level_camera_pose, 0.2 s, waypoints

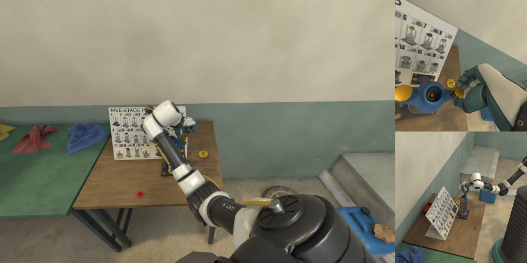R -67 512 562, 0 100 0, 45 0 89, 19, tips 15 29 124, 24 64 125, 6 64 125, -10 40 60, -21 39 55. Base. Head -42 41. Camera 756, 0 65 76, 100 0 0
R483628390500600500545500589019t500500500i500500500m500500500r500500500l500500500 B500500500 E500500

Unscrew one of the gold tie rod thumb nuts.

R483628391500600500499500600004t501515495i499493498m500493497r500501497l500500499
